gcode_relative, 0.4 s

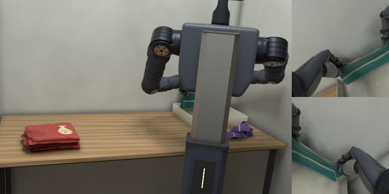R 758 -39 130, 31 28 -91, 81 42 41, 0, tips 16 39 125, 22 53 126, 4 51 126, -12 47 121, -28 49 110. L 672 122 130, 40 10 -91, -81 -43 -41, 0, tips 15 -40 125, 21 -55 127, 4 -53 126, -12 -48 121, -28 -49 109. Base. Camera -1417 55 610, 96 15 -24, 17 -98 7

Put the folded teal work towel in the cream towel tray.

T1 G91 G1 X-0.5 Y-0.6 Z-8.2
T2 G91 G1 X-1.4 Y-0.8 Z-8.3
